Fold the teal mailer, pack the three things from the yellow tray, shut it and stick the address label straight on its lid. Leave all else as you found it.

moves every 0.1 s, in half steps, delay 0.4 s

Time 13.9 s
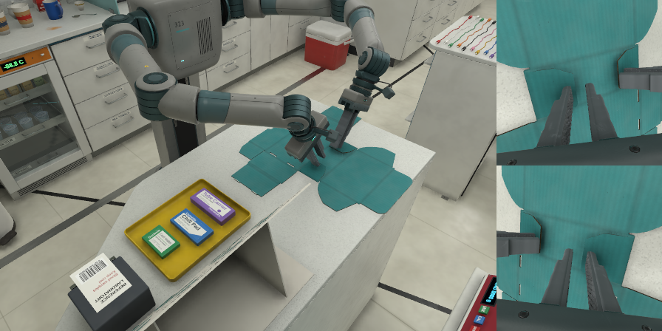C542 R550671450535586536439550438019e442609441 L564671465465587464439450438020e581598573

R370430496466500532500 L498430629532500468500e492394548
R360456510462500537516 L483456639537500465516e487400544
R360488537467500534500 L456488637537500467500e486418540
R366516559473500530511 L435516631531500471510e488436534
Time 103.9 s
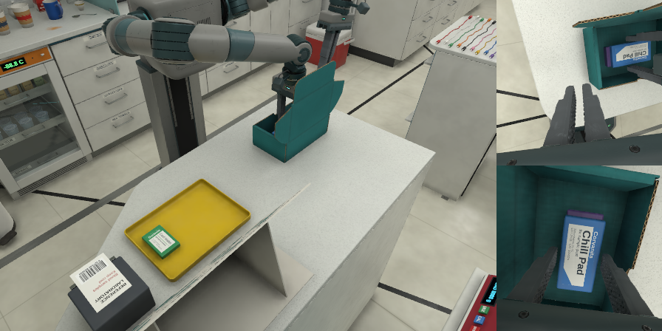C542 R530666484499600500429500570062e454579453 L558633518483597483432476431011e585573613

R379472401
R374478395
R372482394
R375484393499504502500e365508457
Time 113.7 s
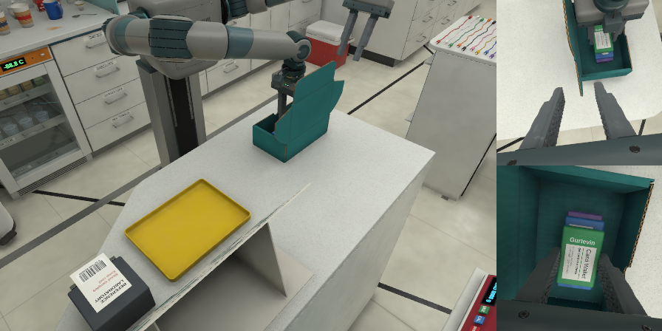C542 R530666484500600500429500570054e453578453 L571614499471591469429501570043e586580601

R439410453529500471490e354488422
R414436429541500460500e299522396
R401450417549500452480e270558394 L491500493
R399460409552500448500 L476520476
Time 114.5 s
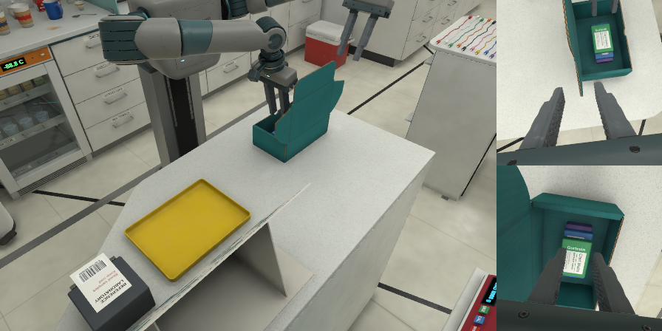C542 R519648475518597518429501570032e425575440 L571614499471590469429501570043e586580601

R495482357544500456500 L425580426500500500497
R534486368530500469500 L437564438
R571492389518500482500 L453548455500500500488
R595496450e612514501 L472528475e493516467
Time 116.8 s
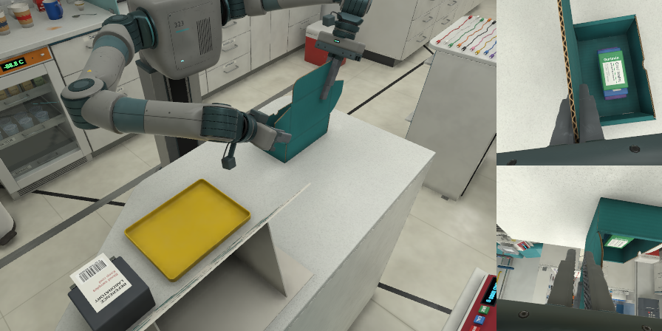C542 R522641439558558558429501570012e404606430 L551636479471591470429501570002e583587582

R492498543
R503498547500500500516
R513498548
R519498549501500498511
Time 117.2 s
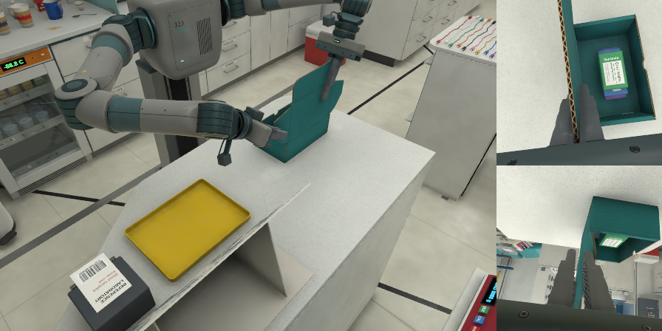C542 R519641443558558558429501570012e399606430 L551636479471591470429501570002e583587582

R525498549
R530498546500500500504e529496502
R534498541e537494502
R537498538500500500496e541490503
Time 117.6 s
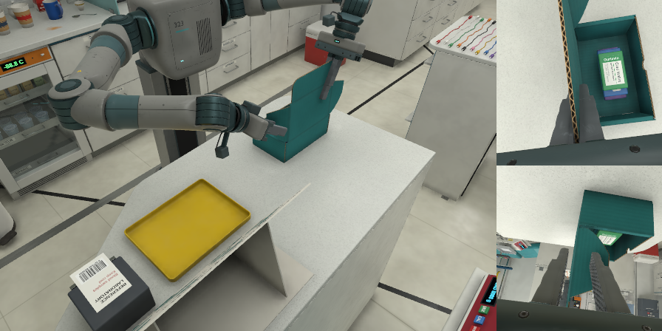C542 R518641449558558557429501571032e396606430 L551636479471591470429501571002e583587582

R539498532e543496504
R537498523500500500488
R535496516
R530498511500500500489
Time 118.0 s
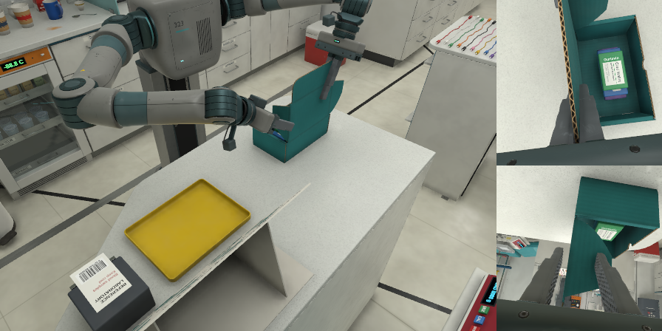C542 R523641456558558557429501571047e399605430 L551636479471591470429501571002e583587582

R526498512
R519496512
R514496510
hold
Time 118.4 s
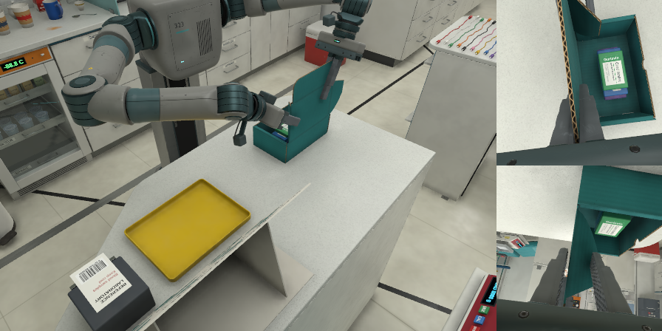C542 R528641459557558558429501570033e405604430 L551636479471591470429501570002e583588582

hold
R501498502501502498477
R499498502
hold
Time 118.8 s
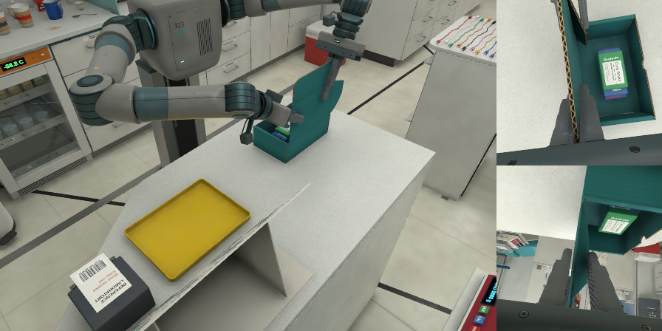C542 R532640461557558558429500570023e409604431 L551636478472591469429501570002e583588583

hold
hold
hold
R499498502500502500500 L502496507
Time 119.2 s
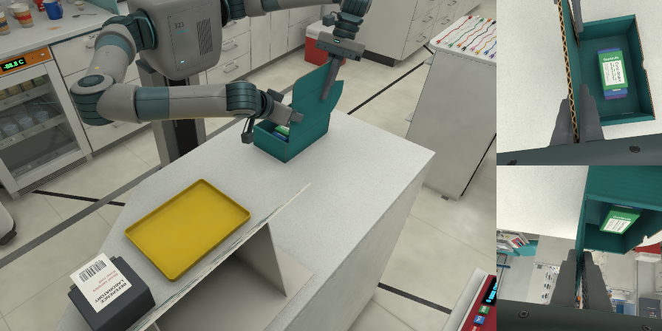C542 R533640461558558558429501570008e409604431 L551636478471591470429501571002e583588582

L511490513499500502517
L533464537
L557436562499498502514e512478553
L572416581e513470570
L582410584e510468567
L591430551
L596458513500500500490
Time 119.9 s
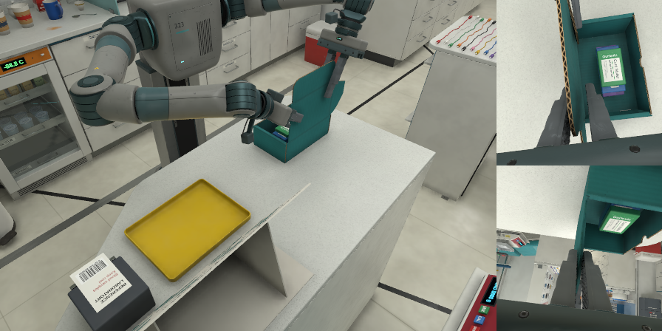C542 R533640461558558558429501571008e409604431 L554633481471591470429501571025e584588584

L578512496
L551558498
L524596511501500498500e513548512
L507606521e516552525
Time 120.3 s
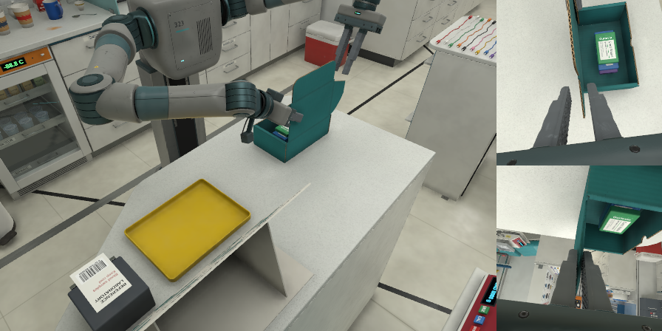C542 R533640461558558557429501571008e409604431 L567621492471590469429501570022e586583595

L482584532e513538533
L464548538500500500497
L455518535
L454504524500500500509
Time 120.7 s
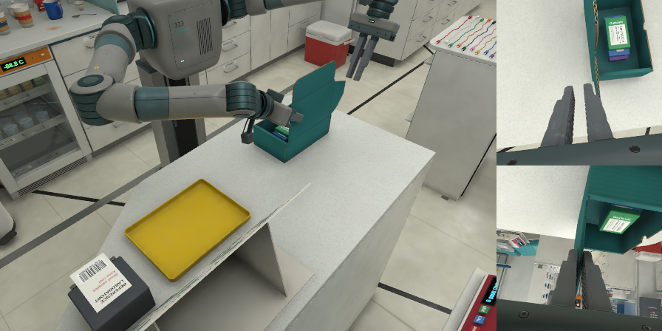C542 R533640461558558558429501571008e409604431 L576629491471591469429501570014e586587594

L456500508
L456500496500502500512
L454500485
L450500479500500500511
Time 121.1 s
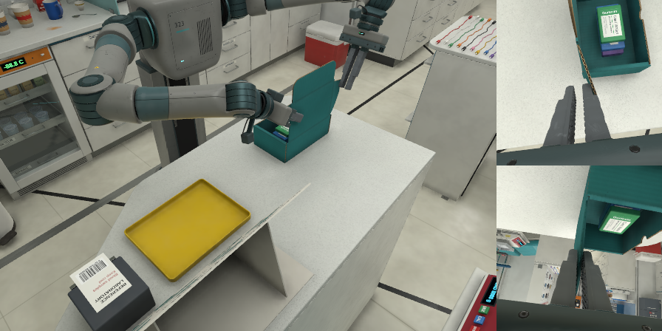C542 R533640461558558558429501570008e409604431 L571638496471591469429501570013e589592601

L452498472
L455498468500500500504
L460498466e491492458
L465498463500500500496
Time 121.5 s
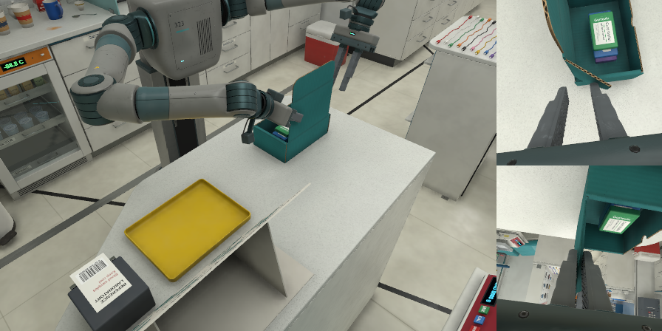C542 R533640462557558558428501570008e409604431 L565638496471591469429501570043e589591601

L471498463
L479498463500500500491
L487498467
L492498471499500502489
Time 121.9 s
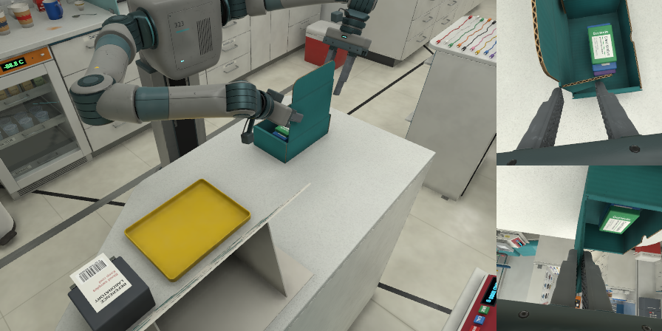C542 R533640461558558558429500570008e409604431 L558638491471591470429501570047e588591596

L492496477
L490496483498500499477
hold
L491496495
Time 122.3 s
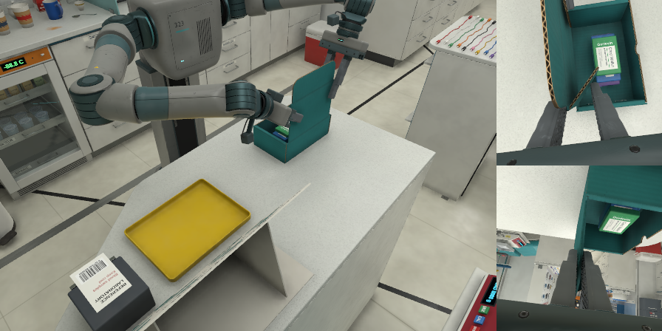C542 R533640461558558558429501571008e409604431 L555638485471591470429501570024e586590590

hold
hold
hold
hold
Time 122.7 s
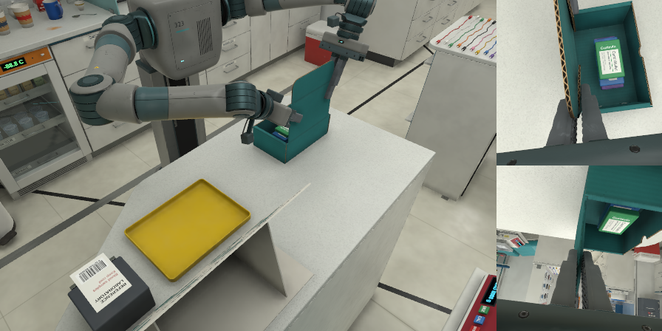C542 R532640461557558558428501570008e409604431 L555638483471591470430501571007e585590587

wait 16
L494496500499498502510
L491492516499498502508
L495488540500498500528
L520468566498498499500e513490558
L548450578501498498537e511480563
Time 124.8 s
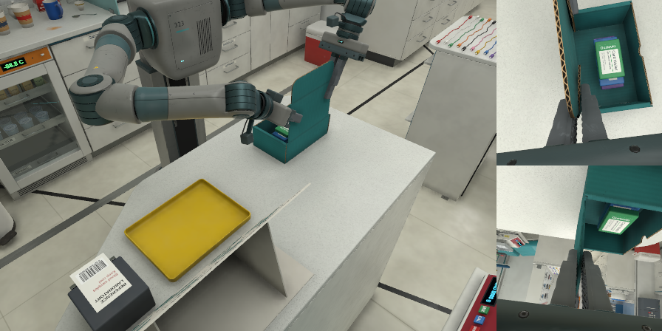C542 R532640461557558558429501570008e409604431 L555638483471591470430501571009e585589587

L572438552514498487500e493454510
L580438511529500473497
L582438467543500460500
L575436441548500456495
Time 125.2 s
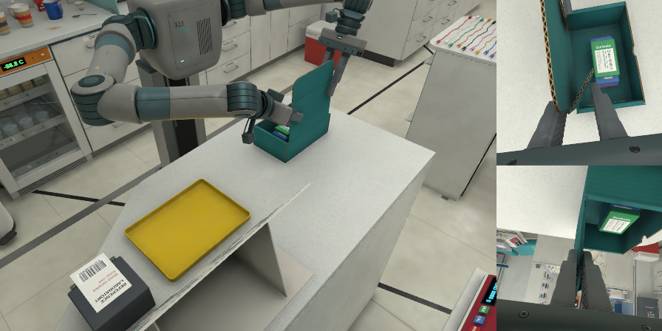C542 R533640462557558558429500570008e409604431 L555635488471591470429501571048e586589591

L540436426543500460500
L495436417532498470500
R497498503 L448440412518500480497e396450356
L419446406e397460373
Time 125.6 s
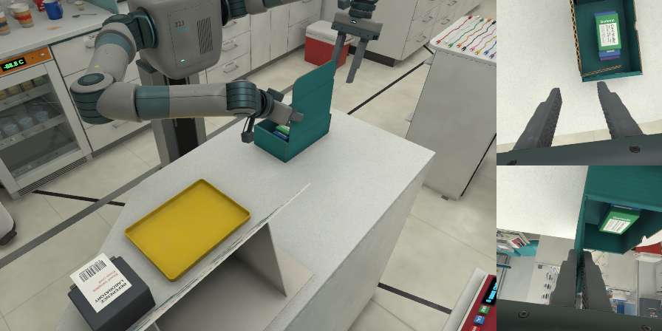C542 R533640462558558558429501571008e409604431 L568626490484597483429501571047e583580588

L399460404e400474384
L393472411e405486396
L405486446e440492435
L427494487e477494479
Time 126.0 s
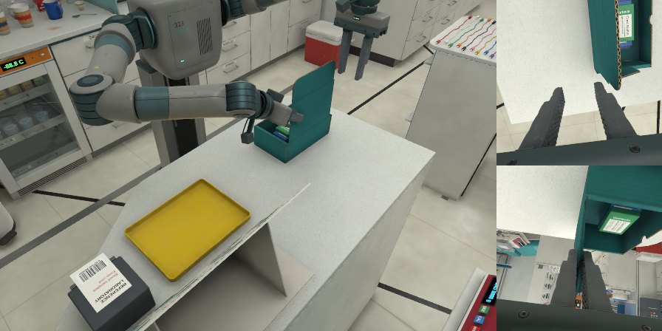C542 R533640461558558557429501571008e409604431 L568617477498600499429499571044e568570563

L446502522498498499503
L455508541
L458520544
L457532542
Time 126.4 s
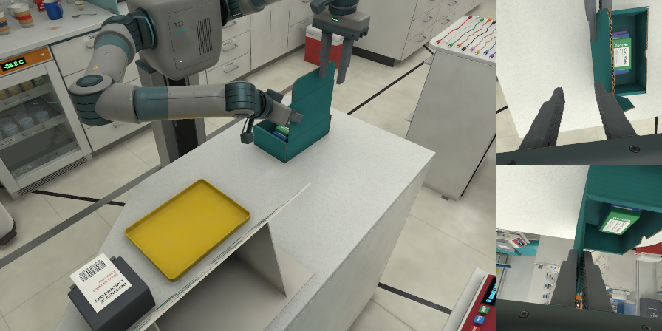C542 R533640461558558557429501571008e409604431 L552613464500600501429500571044e554565548

L462546537
L468556530
L477560522e522526510
L483560514503500505500e516530501
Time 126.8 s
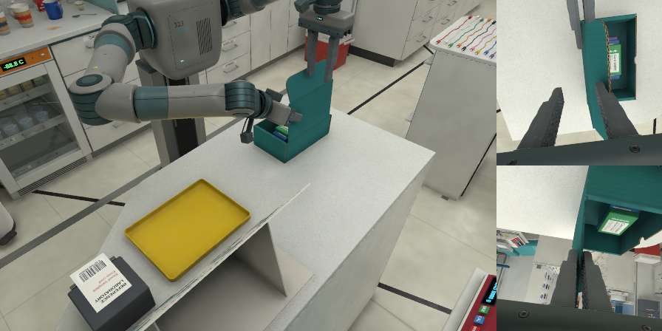C542 R532641461558558557428502570008e408604431 L545614469501600499429501570046e557564552

L489556509514500517500e502540478
L494550505525500528496
L497540503529500531500
L500532500522500525500
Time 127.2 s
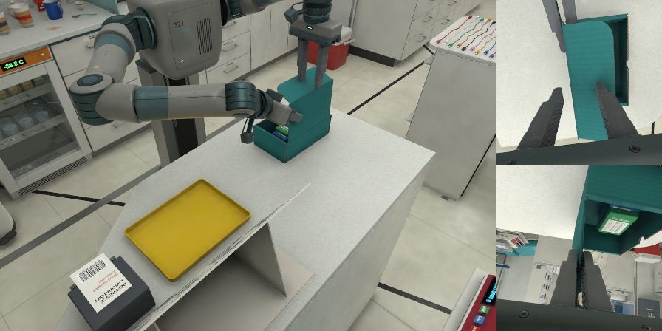C542 R532640461557558558428501570008e409604431 L541622474501600500429501570046e561567555

L499520502513500514500
hold
hold
hold
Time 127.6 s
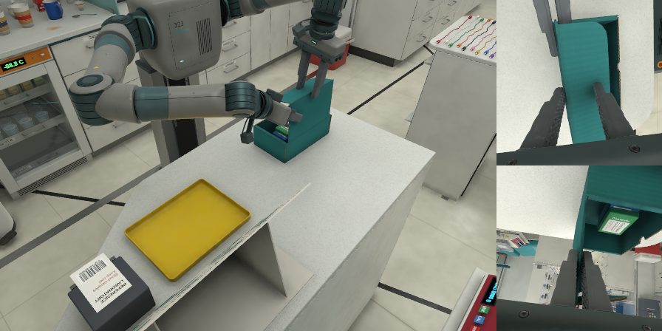C542 R532640461558558558429501570008e409604431 L540629474488599512430484569043e561573551

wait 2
R498496501502502501510
R477482493502502501505
R453464482502502501529
R431442459
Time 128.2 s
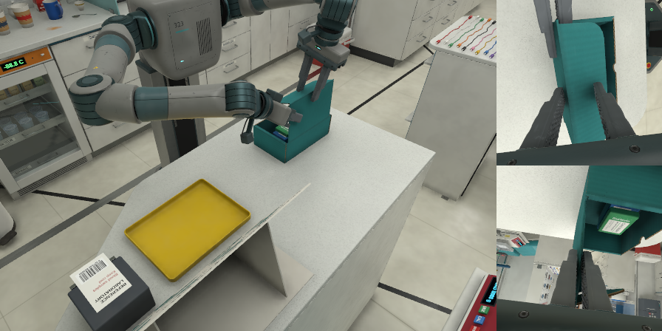C542 R532640461558558558429501570008e409604431 L540630474484598515431478568043e560576548

R426432439500500500530 L499504502499502498500
R461450424 L496506507492504491500
R508480423499498502471 L492508512484506483500
R545516451498496506500 L486512519476506476500
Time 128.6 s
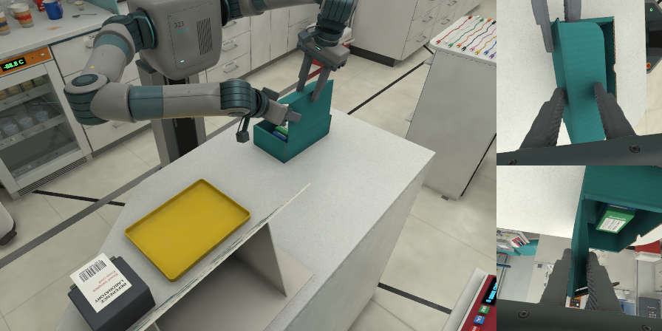C542 R529638460558558558429501571037e406603431 L540630474484597515431478568043e560576548

R563544489497496512473e592504512 L483514524472504473500
R568564526496494515500e597504516 L480514527470502473500
R568574547494494519500 L478516527470500473500
R567578555492494521500 L478520527472500473500e519476543
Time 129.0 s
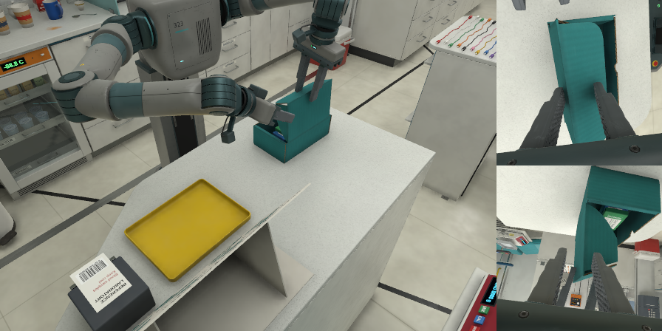C542 R523631448558558558429501570023e401601430 L539631475489599511431485571043e561575550

R566580559492494521490 L478522525473500471500
R561582561493494517500 L480524526473500471500
R555584564496494515500 L481526524471500471500
R545586567 L481528522470500473500
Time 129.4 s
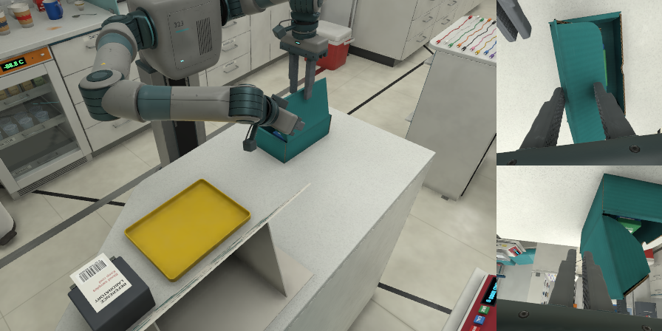C542 R533640450551563559427496568010e415602432 L535633479504600495431506572043e566571559

R537582567 L484530520472502473500
R519560556 L484530520472502473500
R501534540 L484530518473500471500
L484534518470500468500
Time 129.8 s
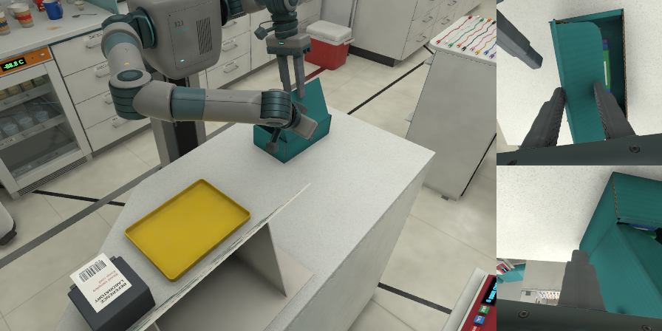C542 R543654460542569559425490565000e429604436 L532636482519596480434528569043e568567564

L484538518468500468500e482502470
L484542518466500465500
R496500507 L485544516464500467500
L488542513466500467500
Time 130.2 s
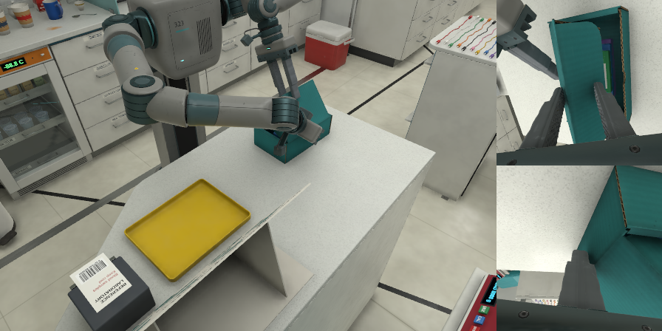C542 R546663468541570558425490565000e434609438 L529640485533588466440548564043e568565566

L491538510470500473500
L494526505478500481500
hold
hold
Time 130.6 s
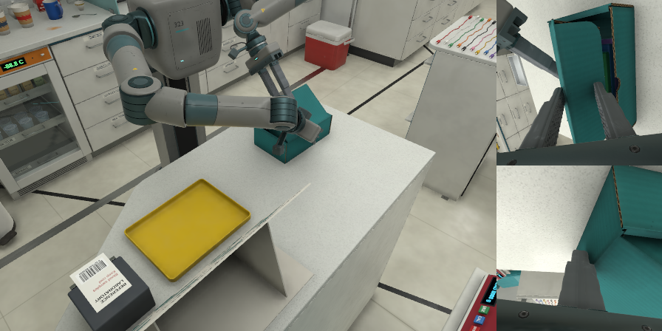C542 R546663468542570558425490566000e434609437 L527647488548572450450569553043e564565560

hold
L500500500
hold
L500500500503500503500
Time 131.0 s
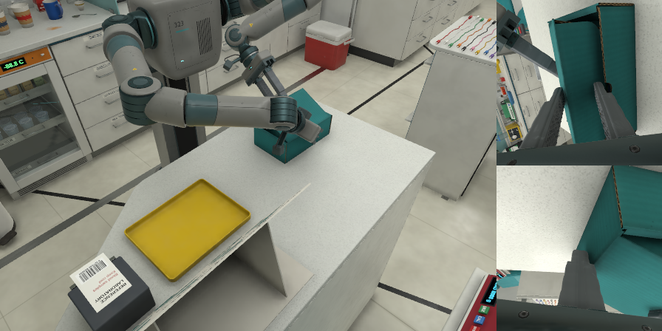C542 R546663468542570558425490566000e433609437 L526651489555561443458579544043e560570551

L499500504523500521500
L495498509546500542504
L489498516564500560500
R494496498 L482496520571500570511
R478472467494502498500 L476502518564500568500
R458446428487504496510e453456484 L475508516552500559505
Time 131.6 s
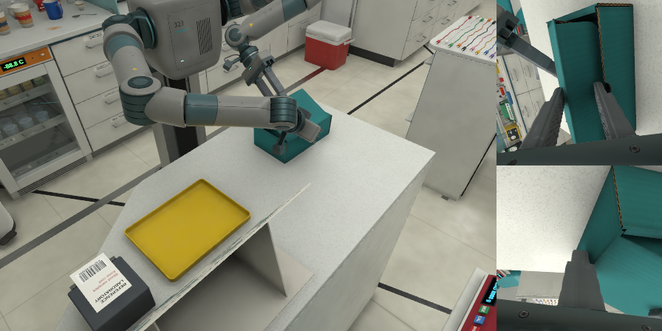C542 R546663468542570558425490566000e433609437 L525651489553564444456577546043e561570552

R429424400475508493507 L478520512537500544500
R404418391467510491500 L483528510527502531500
R388420391463512489506 L489534509519502520500
R380428390462512489514 L494534507511500512500
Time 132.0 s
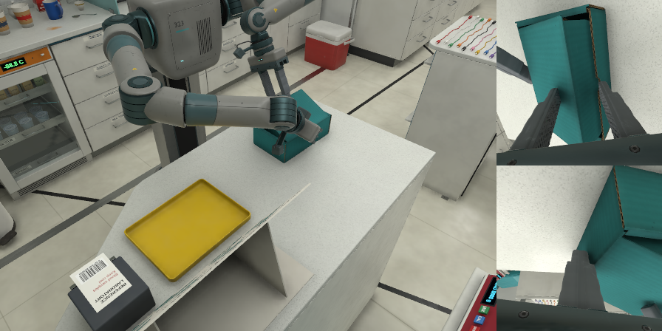C542 R545662468541570558425490565000e433609437 L524651492528592473437539567056e568569563

R370444394462514489500e352450486 L497528503507500506500
R363460396462514489505e343462494 L499520502
R357476398462514489500e335478502 L499512502
R352486401462512489504e339492510
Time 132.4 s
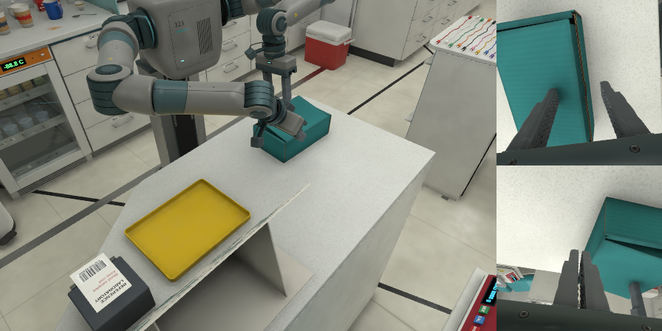C542 R533651451547576544428504570008e416598433 L521655494509599491432513572061e571575563

R350492400462512489500
R349494402462512489504
R349494402461514491500
R349494402461514491505
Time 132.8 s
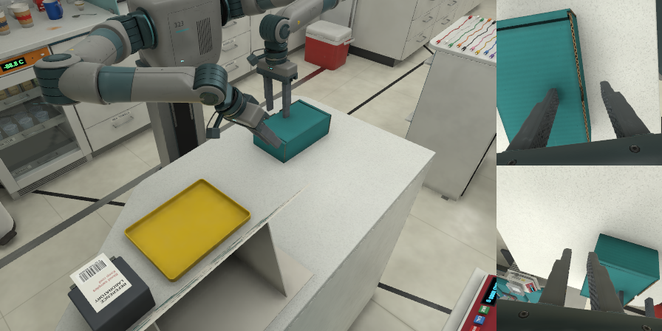C542 R512644434555580523435524572023e390591431 L521659494506600494432509572061e571578562

R349492402461514491500e354532552
R349492402462514489504e363534558 L499496502
R349492402462514489500 L499480502
R349490402462514489504 L503462503499496502500e496478507
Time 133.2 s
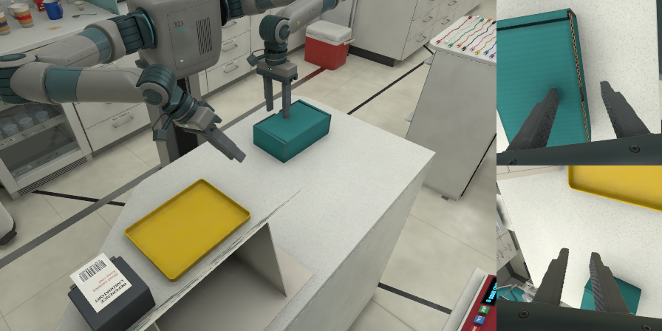C542 R488643419561579502442543569031e364593435 L521659494507600494431509572061e571578562

R347490402462514489500 L519454506500476506500
R347488404462514489504 L538456511501452513500
R347488404462514489500 L554462514499432518500
R347488404461514491505 L561466513500422521495
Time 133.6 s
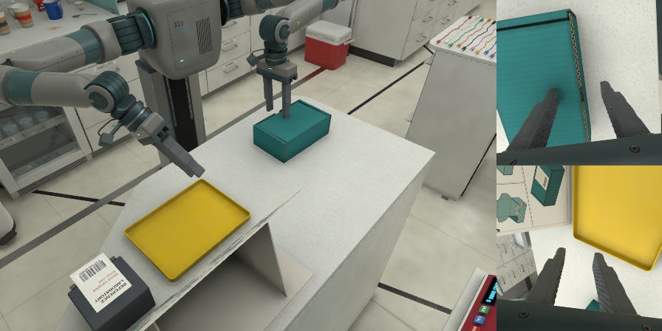C542 R464642403565574481450560563040e340598445 L521658494506600494432509572061e571578562

R347488404461514491500 L563466512500420521500e526498555
R347488404462514489504 L561466511500420521497e522494554
R352494405460514488500 L561466511500420521500
R368508410462514489504e457526554 L563466512500420521497
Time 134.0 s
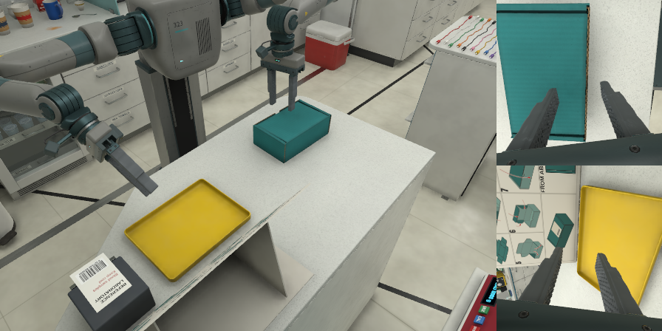C542 R440641387567564462459575552048e322606457 L525652495502600495418505557061e573575567

R411548425471512492500e483516522 L565468513500418521500
R455578439e506510495 L565468513500418521497
R486576463e513500483 L564468510500418521500
R495548480 L564468508500420521497
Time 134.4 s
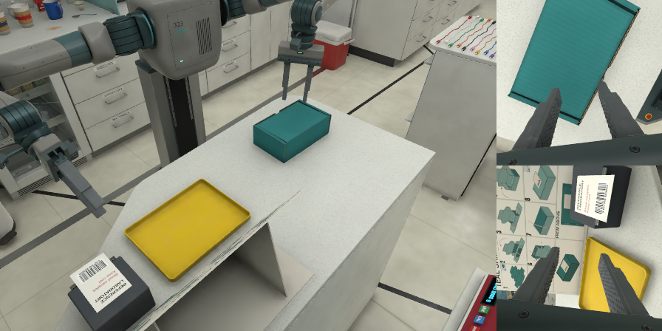C542 R416639372567550446466586538057e311612469 L535647496493600494402494517053e577575577

L564466510500420521500
L561466511501424519496
R499498504 L545474509500444515500
hold
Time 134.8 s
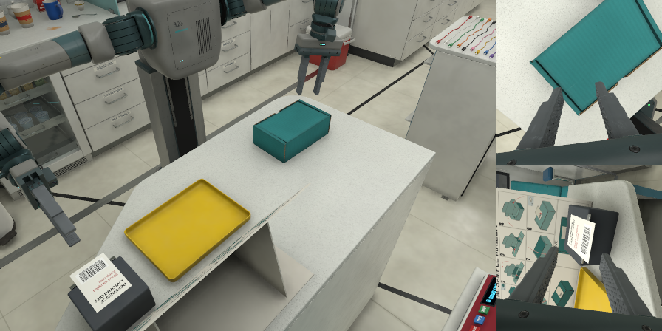C542 R406649361566541437471591528061e309614471 L545642497485598489405483473047e581574586

hold
hold
hold
L501498504
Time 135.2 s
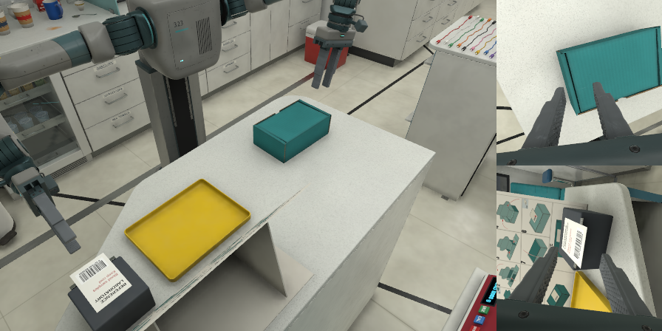C542 R405651360566540436471592528061e309614471 L555637498481597483426474438040e583574594

hold
hold
hold
hold
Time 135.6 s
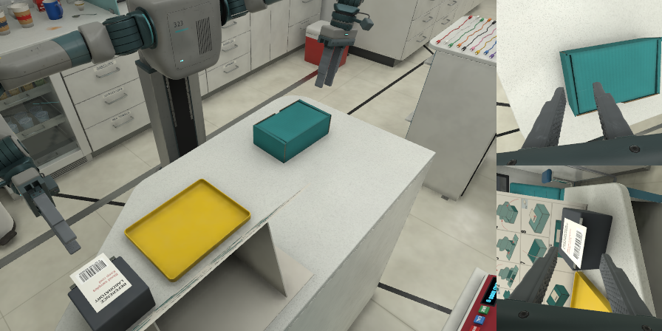C542 R405651360566540436471591528061e309614471 L556636498480596482430473434040e583574595

R501496502 L501500504
R503496503 L503500505
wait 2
L501498504
L501498504
hold
